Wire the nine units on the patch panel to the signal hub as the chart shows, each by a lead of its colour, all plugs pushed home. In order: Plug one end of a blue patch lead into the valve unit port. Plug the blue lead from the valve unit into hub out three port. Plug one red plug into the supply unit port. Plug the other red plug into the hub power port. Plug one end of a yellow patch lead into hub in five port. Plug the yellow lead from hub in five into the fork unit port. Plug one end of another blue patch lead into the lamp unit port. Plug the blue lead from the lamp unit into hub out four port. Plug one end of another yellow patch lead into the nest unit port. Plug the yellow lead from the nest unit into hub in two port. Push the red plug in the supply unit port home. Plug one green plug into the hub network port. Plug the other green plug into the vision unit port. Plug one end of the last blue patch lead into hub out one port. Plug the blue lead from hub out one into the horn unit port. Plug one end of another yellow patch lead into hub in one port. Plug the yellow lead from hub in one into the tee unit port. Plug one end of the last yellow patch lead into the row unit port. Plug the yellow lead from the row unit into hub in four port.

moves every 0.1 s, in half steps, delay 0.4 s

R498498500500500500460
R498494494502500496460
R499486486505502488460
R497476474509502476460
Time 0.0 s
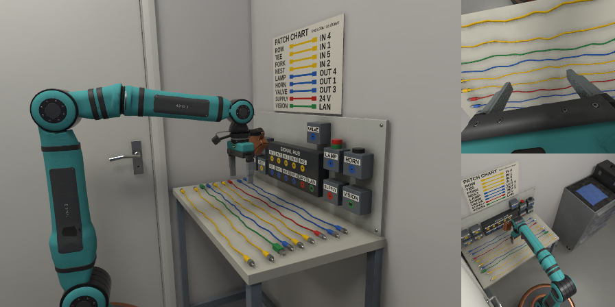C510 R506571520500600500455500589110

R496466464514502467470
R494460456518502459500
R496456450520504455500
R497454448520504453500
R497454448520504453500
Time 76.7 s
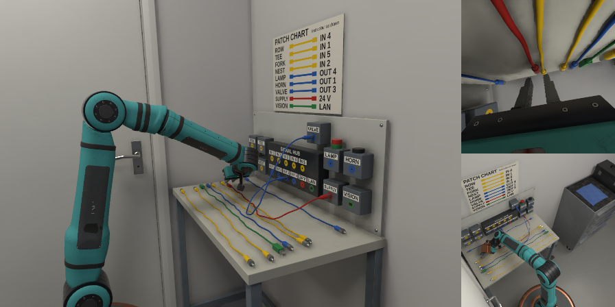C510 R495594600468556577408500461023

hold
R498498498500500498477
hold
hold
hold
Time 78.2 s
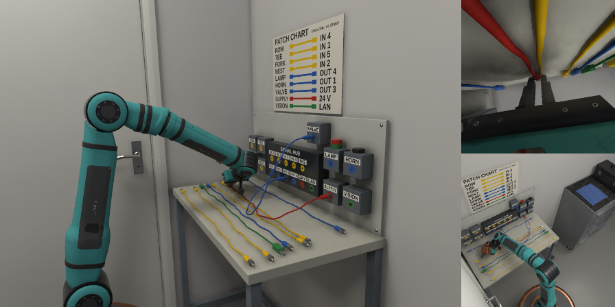C510 R495597600468556577408500461013

hold
hold
hold
hold
R505476486
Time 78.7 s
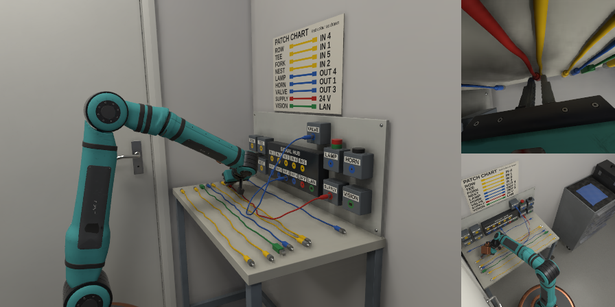C510 R495597600468556577408500461013

R507452472
R504426452500508500500
R493412436500518500500
R478408421498532500500
R466406408498544500500
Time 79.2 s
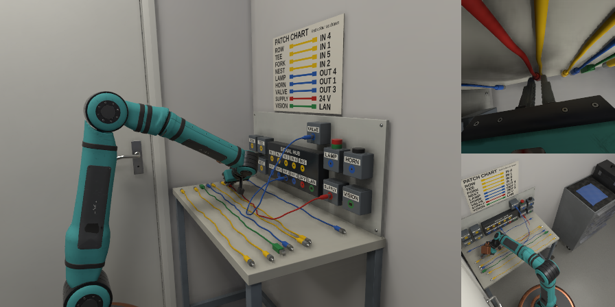C510 R495595599468556577408500461013

R459406404498550500500
R455406400498554500500
R453406400498554500500
R453408398498556500500
R451408397498556500500
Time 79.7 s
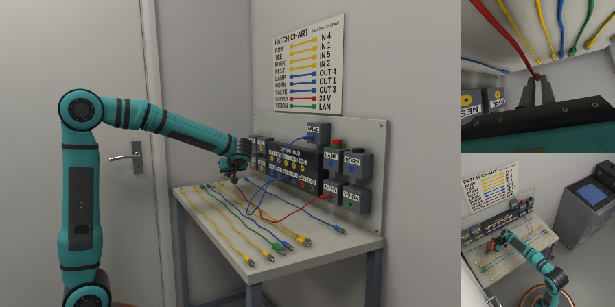C510 R492579585483556581402500479013

R453408398498556500500
R457410400498554500500
R463416400498556500500
R473422405498556500500
R483432407498556500500
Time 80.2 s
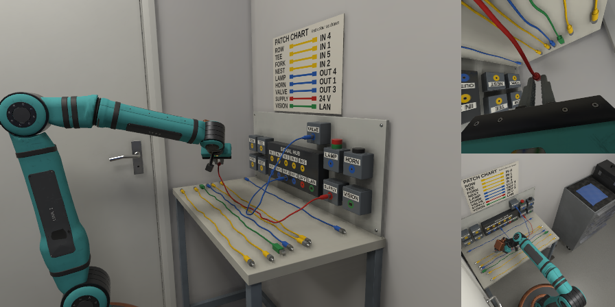C510 R484562566512557581401499515013

R494440410498556500500
R511448406498556500500
R533456396498556500500
R560464385498554500500
R590482382496554500500
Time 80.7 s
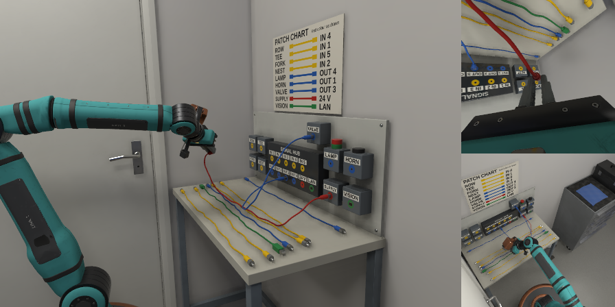C510 R480548548539558572412499548013

R612500389496552500500
R629520402496552500500
R638534415496552500500
R642546429498550500500
R643556445498546500500
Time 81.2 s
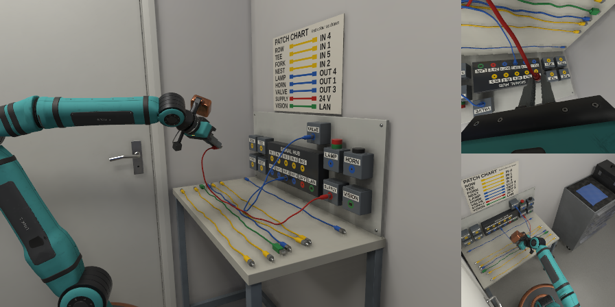C510 R491542528560559554434499575013

R640568463498534498500
R637578481
R632588499
R624594512
R609590521
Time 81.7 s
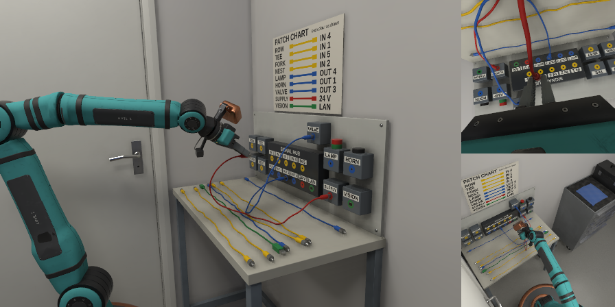C510 R516550515573560533459499591013

R589578524500500500500
R565558521
R543540516
R527524511
R516514507
